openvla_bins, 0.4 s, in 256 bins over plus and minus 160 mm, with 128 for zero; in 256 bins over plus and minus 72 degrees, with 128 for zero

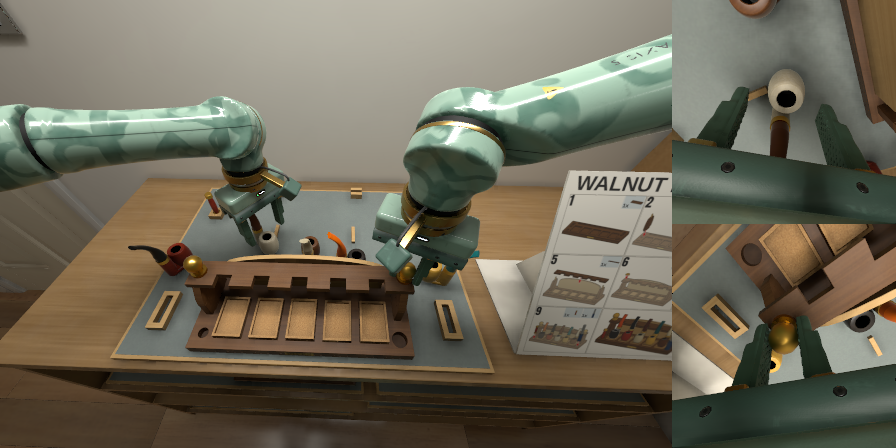R 106 72 371, 0 68 74, -90 -32 29, 25. L -144 9 499, 0 68 74, -64 57 -52, 64. Base. Camera 454, 0 -68 -73

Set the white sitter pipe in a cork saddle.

128 128 128 128 128 128 1 127 137 136 127 127 127 149 128 128 128
